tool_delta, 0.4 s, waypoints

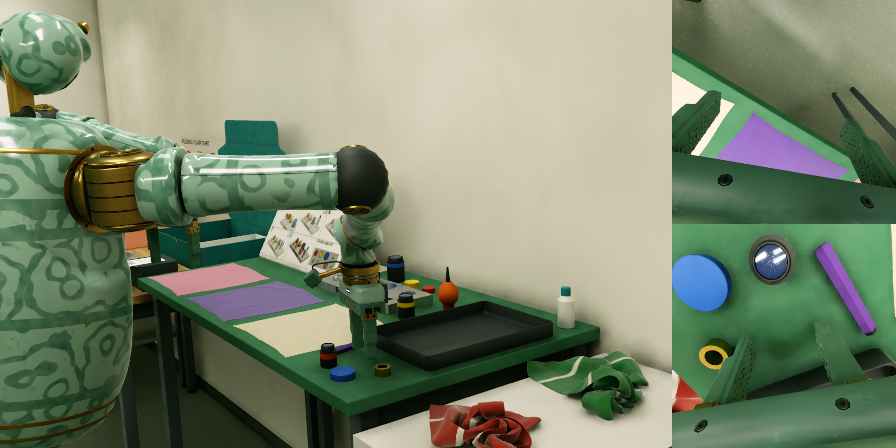R 25 458 1326, 0 100 0, -32 0 95, 55. L -351 333 1566, 1 100 0, -80 1 61, 110. Base. Camera 1336, -1 17 98, 100 5 0

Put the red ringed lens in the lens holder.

R507501501500500500500
